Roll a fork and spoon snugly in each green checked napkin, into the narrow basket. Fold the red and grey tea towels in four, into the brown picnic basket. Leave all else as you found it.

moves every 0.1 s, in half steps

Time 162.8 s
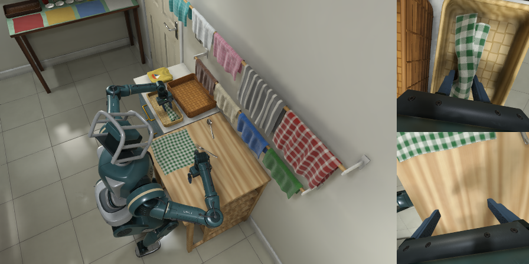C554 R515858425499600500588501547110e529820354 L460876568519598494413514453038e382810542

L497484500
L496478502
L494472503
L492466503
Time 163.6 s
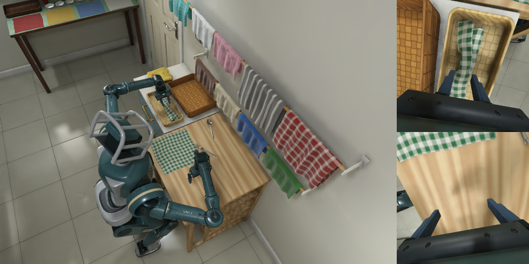C554 R515858425499600500588501547110e529820354 L458863569519598494413514453038e379808542

L483452506496500507500
L478450509495500511500
L478448509495500511500
L479456508493500513500
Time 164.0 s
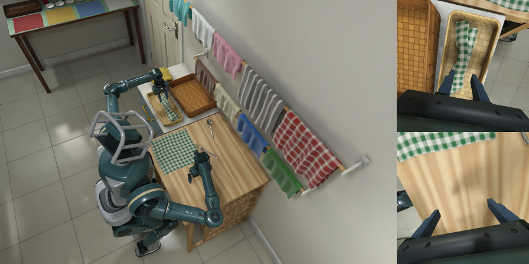C554 R515858425499600500588501547110e529820354 L454852571513599491412507453038e380806542

L483466506495500511500
L490482505496500507500
L496494502
L500500500499500501500
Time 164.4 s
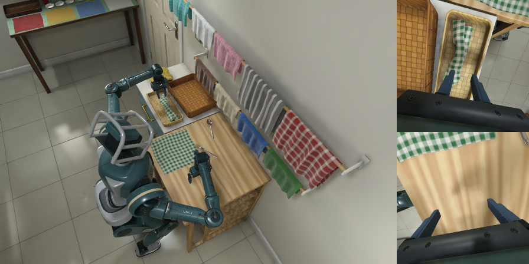C554 R515858425499600500588501547110e529820354 L451848572507599488412501453038e382805543

hold
hold
R497500503 L504500496503502500500
R493502510e503492508 L511500491506504497500
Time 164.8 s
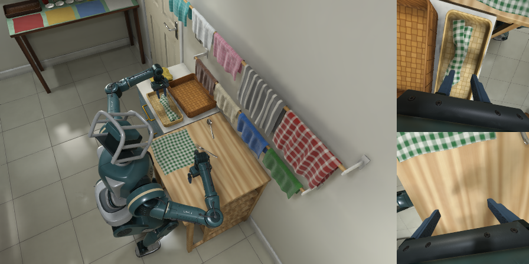C554 R515858425499600500588501547110e529820354 L452848571507599488412500453038e383805543

R486504520e505490521 L524502481506504497500
R481504529 L536504471507504498500
R474506539 L548506460507506498500
R470508546 L555504453508506497497
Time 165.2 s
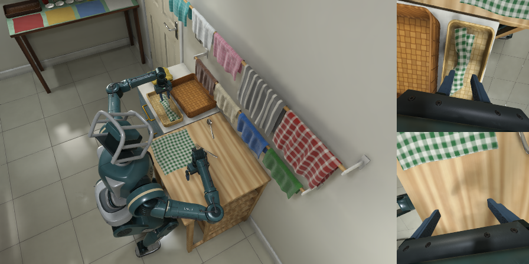C554 R511859431499600500588501547110e530819360 L459848566508599493410504457038e385806543

R465510552 L565506446507504496497
R463512553 L572506441507504496500
R462512555 L576508440506504497500
R462512555 L580508438507506498500
